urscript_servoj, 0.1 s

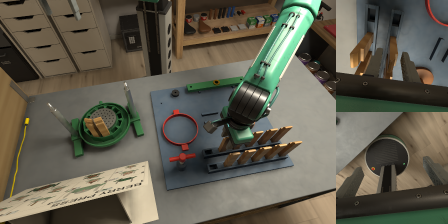R joints 94 42 -80 131 -80 98 -90, 401 -135 330, 0 0 -100, 0 -100 0, 110. L joints 90 64 -112 81 94 -69 135, 603 518 115, -1 0 -100, -88 -47 1, 34. Torso joints 755. Base. Camera 922 426 684, -53 -18 -83, -30 95 -2
servoj([1.6325, 0.7299, -1.3951, 2.2932, -1.3932, 1.7028, -1.5623]) # right
rq_move(0) # right
servoj([1.5760, 1.1100, -1.9507, 1.4223, 1.6328, -1.2025, 2.3625]) # left
rq_move(176) # left
set_torso([0.755])
set_base([0.000, 0.000, 0.0000])

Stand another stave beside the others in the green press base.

servoj([1.5749, 1.1083, -1.9495, 1.4189, 1.6350, -1.2034, 2.3516]) # left
rq_move(239) # left
set_base([0.000, 0.000, -0.0003])
